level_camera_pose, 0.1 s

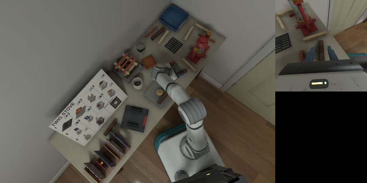R 159 1283 486, 65 69 31, 43 0 -90, 44. Camera 1340, -8 96 27, 100 9 0
R540821372565569531543500410044

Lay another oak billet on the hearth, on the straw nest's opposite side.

R545826374565569531543500410036
